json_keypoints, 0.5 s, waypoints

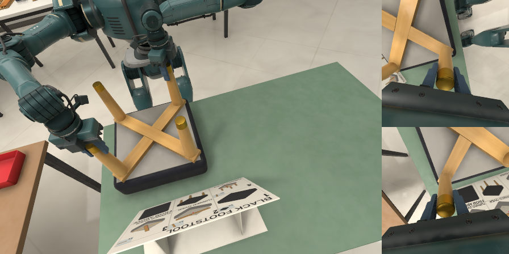R 597 -171 291, 0 1 -100, 7 100 1, 35. L 333 86 291, 0 0 -100, -88 48 0, 34. Base. Camera 927 110 752, -58 1 -81, 21 97 -14
{"right": {"points": [596.2, -172.0, 411.1, 594.6, -198.2, 290.9, 598.5, -143.7, 291.4]}, "left": {"points": [332.6, 85.1, 410.8, 308.9, 98.7, 290.8, 356.6, 72.5, 290.8]}, "base": [0.0, 0.0, 0.000]}

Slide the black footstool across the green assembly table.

{"right": {"points": [595.9, -172.2, 411.2, 588.3, -176.5, 291.1, 604.8, -165.3, 291.3]}, "left": {"points": [333.6, 85.1, 410.8, 332.5, 95.2, 290.8, 335.8, 75.4, 290.8]}}
